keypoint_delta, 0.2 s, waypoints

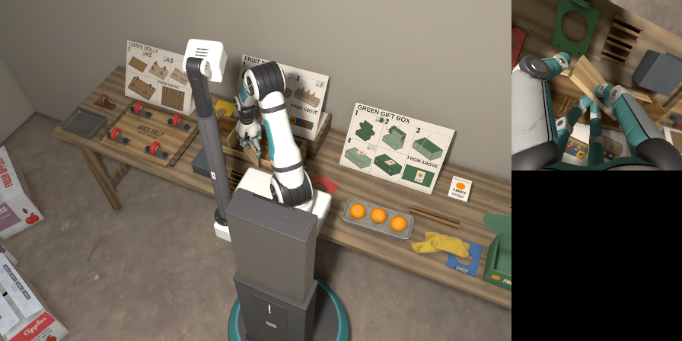R -120 1438 1283, 0 100 0, -50 0 87, 50, tips 0 -70 147, 8 -4 147, 10 10 149, -10 10 149, -11 -4 148. Base. Camera 1653, -5 78 62, 100 7 0

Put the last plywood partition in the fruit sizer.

R514489507484501509514501491t500500500i486504491m494496497r508494496l511504494 B500500500
